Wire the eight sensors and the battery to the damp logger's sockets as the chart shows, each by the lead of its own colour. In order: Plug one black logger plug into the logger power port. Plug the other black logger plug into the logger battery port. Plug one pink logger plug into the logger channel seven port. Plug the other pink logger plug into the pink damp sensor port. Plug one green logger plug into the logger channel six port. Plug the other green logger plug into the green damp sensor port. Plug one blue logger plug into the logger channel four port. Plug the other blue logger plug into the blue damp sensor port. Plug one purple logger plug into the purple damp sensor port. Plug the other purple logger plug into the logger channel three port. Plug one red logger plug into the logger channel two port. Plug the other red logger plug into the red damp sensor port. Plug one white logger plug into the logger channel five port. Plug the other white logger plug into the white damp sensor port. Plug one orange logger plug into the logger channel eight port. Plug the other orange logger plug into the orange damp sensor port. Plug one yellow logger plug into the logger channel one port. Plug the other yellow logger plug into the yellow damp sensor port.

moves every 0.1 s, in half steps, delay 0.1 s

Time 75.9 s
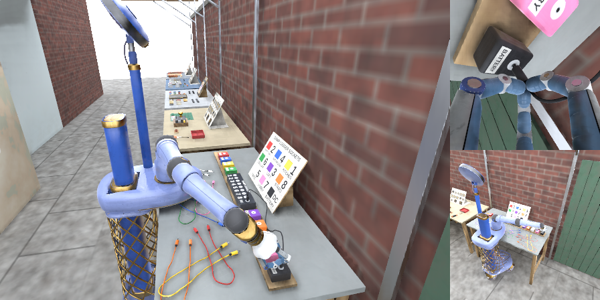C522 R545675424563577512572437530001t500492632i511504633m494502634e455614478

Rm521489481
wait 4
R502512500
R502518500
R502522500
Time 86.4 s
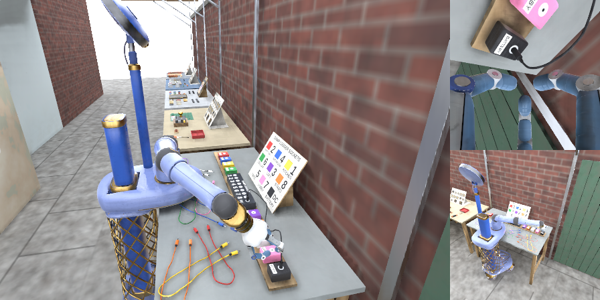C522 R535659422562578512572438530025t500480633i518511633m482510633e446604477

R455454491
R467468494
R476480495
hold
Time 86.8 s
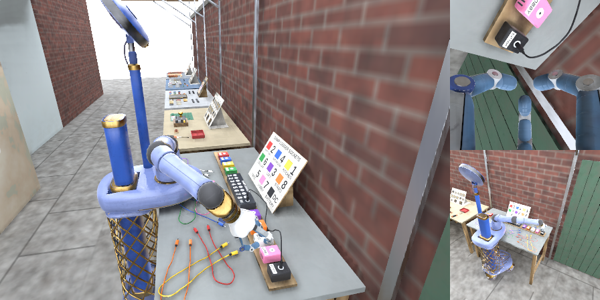C522 R526650421562577512572438530025t500480633i518511633m482510633e438596477

R496498499
hold
hold
B498499500
B492498500
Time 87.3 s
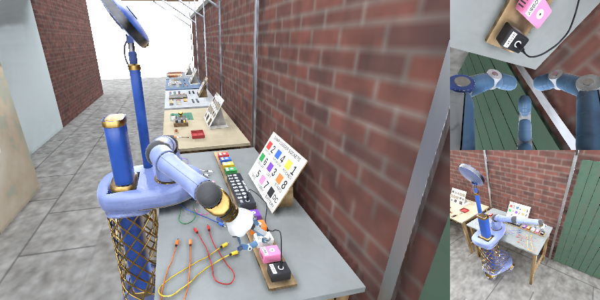C522 R525650420562578513572438530025t500480633i518511633m482510633e437596477

B482495500
B473493500
B465490500
B458488500
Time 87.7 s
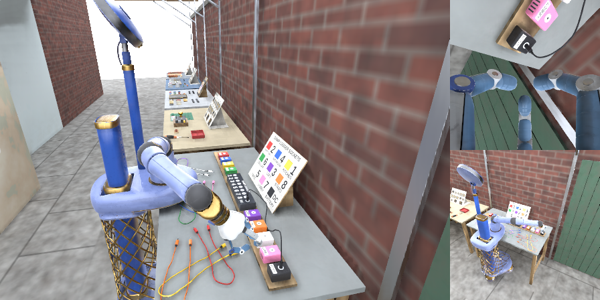C522 R515650415562578512572438530025t500480633i518511633m482510633e427596472

B453487500
B449487500
B448486500
B450486500
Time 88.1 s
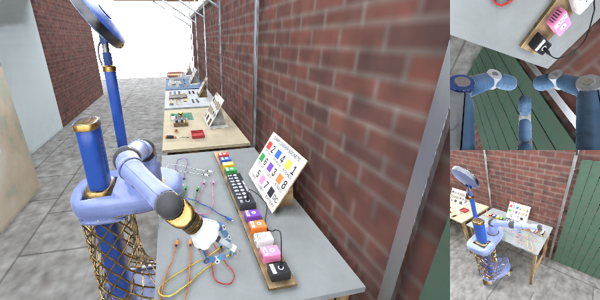C522 R494650405562577512572438530025t500480633i518511633m482510633e407596462

B452487500
B455488500
B462490500
B469492500
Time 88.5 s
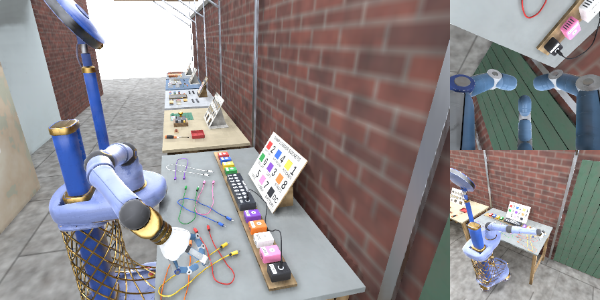C522 R477650396562577513572437530025t500480633i518511633m482510633e389596453

B478494500
B488496500
hold
hold
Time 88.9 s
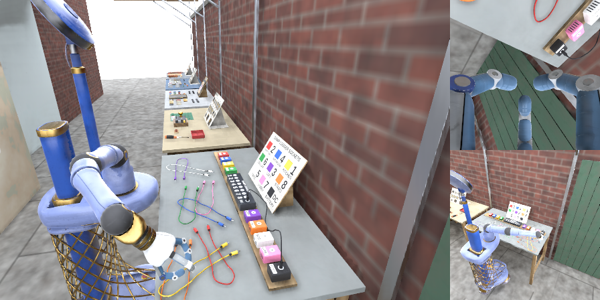C522 R471650393562577513572438530025t500480633i518511633m482510633e384596450

hold
hold
hold
hold
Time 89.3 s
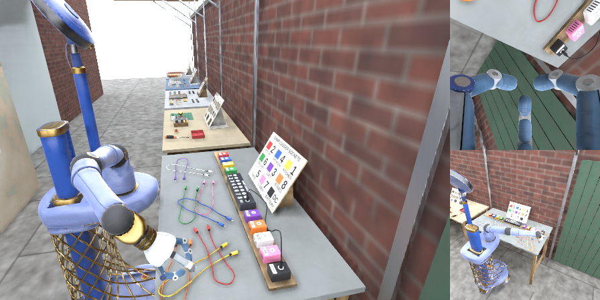C522 R471650393562578513572438530025t500480633i518511633m482510633e384596450

R499498514
R498496530502498502500
R496492554505496507500
R496490575508496510500
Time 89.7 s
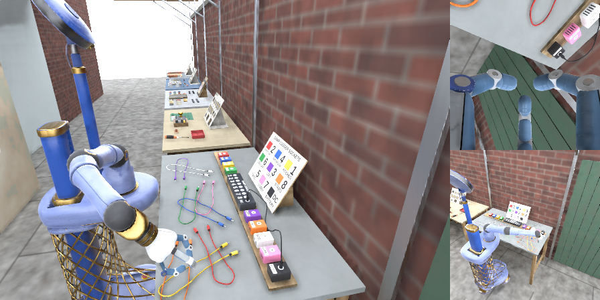C522 R471649400560579514573439530025t500480633i518511633m482510633e380591452

R496490597510494510500
R495490613510492512500
R495492619510492512500
R495494619512492512500
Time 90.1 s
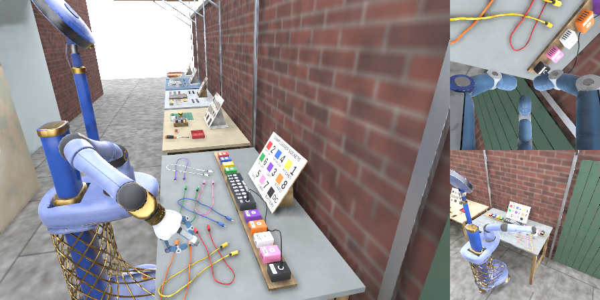C522 R470648420554582520576443530025t500480633i518511633m482510633e375581456

R496496617512492512500e488456528
R497498620510492512500e490460529
R497500620508492510500
R497502620508494510500
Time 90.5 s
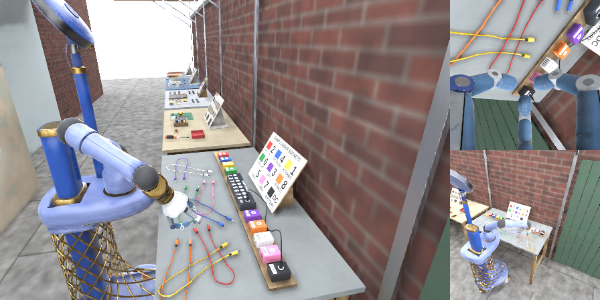C522 R469647449545585529580448530025t500480633i518511633m482510633e372568465

R499504622510494510500
R498506618510494510500
R497506620510492510500
R498508618508492510500
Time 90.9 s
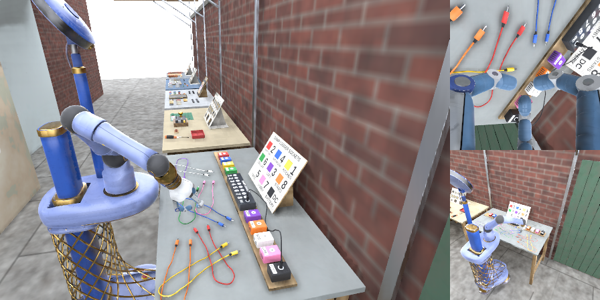C522 R468649475537586536582452530025t500480633i518511633m482510633e374560472

R500510618508494510500
R500512618508494510500
R497514620508494510500
R499516620508494510500e535490517
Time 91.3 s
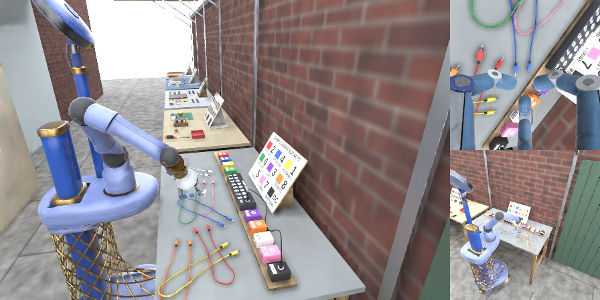C522 R467652501529586542584456531025t500480633i518511633m482510633e380555478

R500518618508494510500e542494514
R498520618508494510500e548496515
R498524616506496509500e554500516
R498526614506496509500e560506516
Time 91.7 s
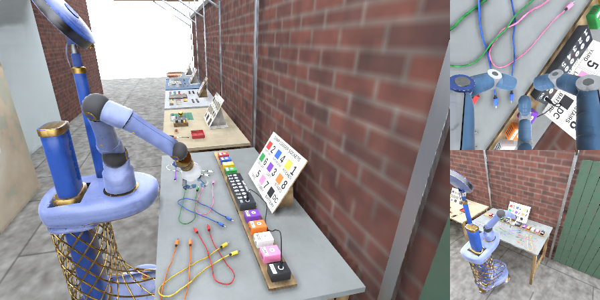C522 R466656524522586546586460532025t500480633i518511633m482510633e387554481

R499530612508494510500e568512517
R499534612508494510500
R501538612508494510500
R499542612508494512500
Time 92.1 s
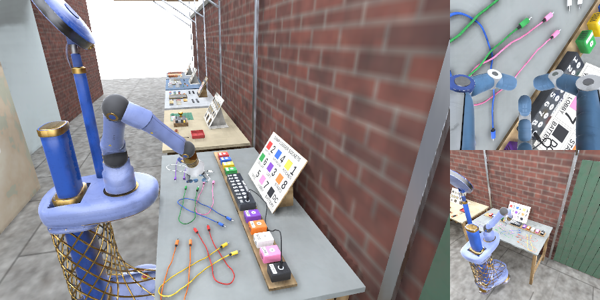C522 R466664552513584552588466534025t500480633i518511633m482510633e407557487

R500548606508494512500
R502552596507496507500
R500554586505498505500
R500554573503498505500
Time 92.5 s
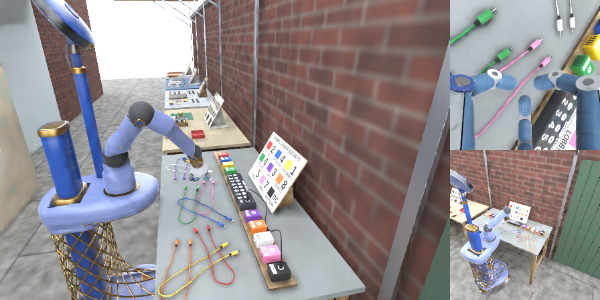C522 R465675573505582557589471535025t500480633i518511633m482510633e426565495

R500546555
R500538543
R501526527
R501516516
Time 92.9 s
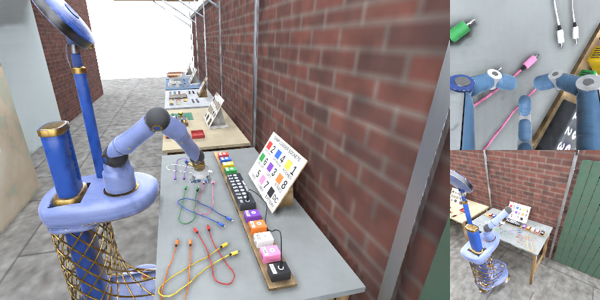C522 R465684583503582557589472536025t500480633i518511633m482510633e435571502

hold
hold
hold
R500500500
R500502502
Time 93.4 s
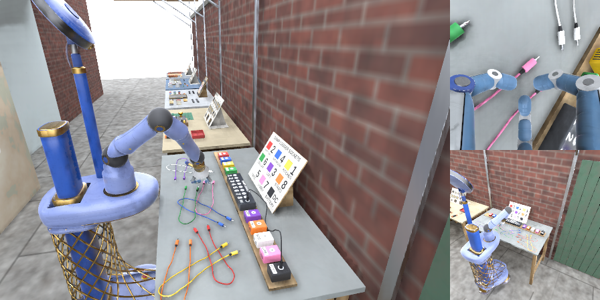C522 R465685584503582557589471536025t500480633i518511633m482510633e436572503

R500510510
R502518519
R503528527
R500534531
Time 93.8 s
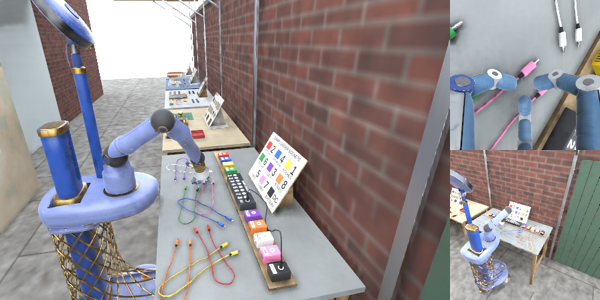C522 R466688588503582557589472536025t500480633i518511633m482510633e439575506

R500534522
R499526514
R501518506
R500512500t500503500i498498500m502499500
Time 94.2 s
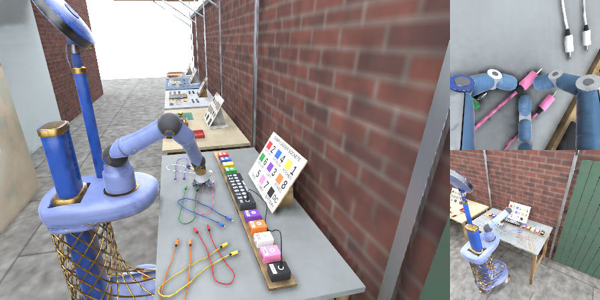C522 R466694591503582557589471536024t500480632i518511633m483511632e443579510

R502514500t500505500i496497500m503497500
R502514502t500505501
R504514503i496498500m503496500
Rt500503501i496498500m503496501
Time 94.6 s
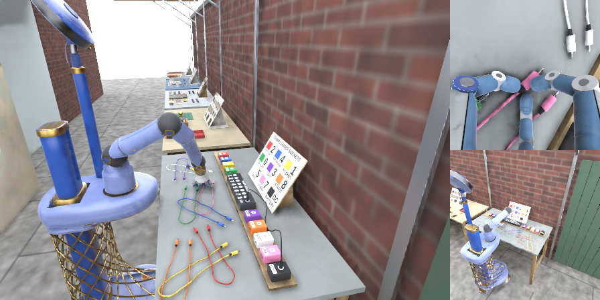C522 R465694591503583556589472536015t500486632i514508633m487510632e443579510

Rt500503501i498499500
Rt500504501i499500500m503496501
Rt500501501m503496500
Rt500499500m503496500
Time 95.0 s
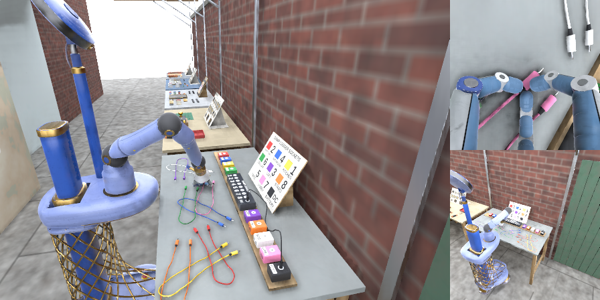C522 R465694591503582557589472536010t500489632i514508632m491507633e443579510

R504508503i499500500m501497500
R504502503t500503498i495497497m504496496
R502492502
R500478502i496498498
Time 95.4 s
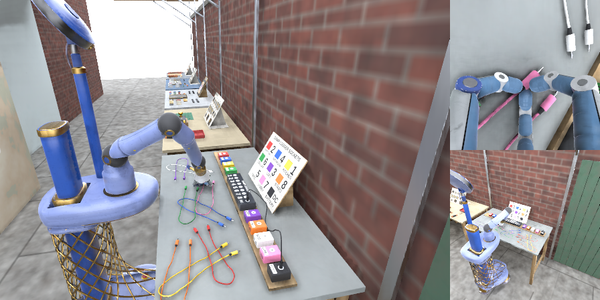C522 R466694591503582557589472536006t500489632i511506631m492506632e443579510

R498460502t500504499i498499499
R498450500t500504498i497499499m504496496
R500456500t500505498m505496496
R500468500t500505497i496498498m506495495
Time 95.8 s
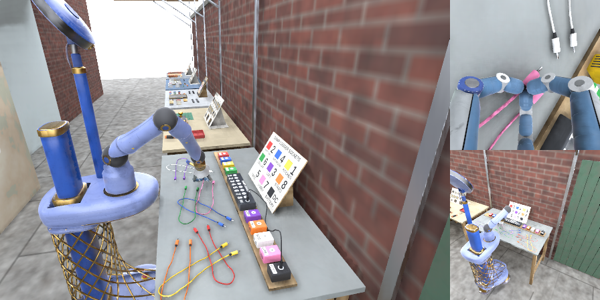C522 R466684591504582557589471536005t500490632i509506630m492506632e438572509

R500484500i496497497m507494494
Rt500506496i495497497m508493493
hold
Rt500507496i496498498m510493492
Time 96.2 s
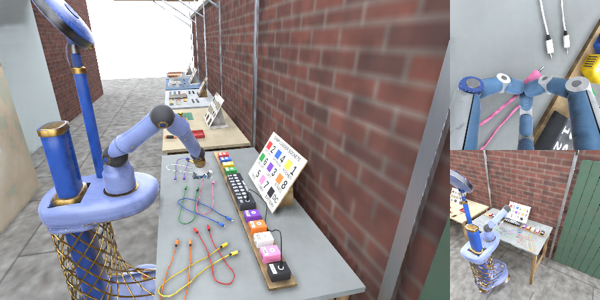C522 R466682591504582557589471536002t500490632i507504628m493506632e437570509

R500498498
R500486492499498496500t500508495i495497497m511491491
R499470482496494489500t500509494i494497496m512491490
R499446463491490482500
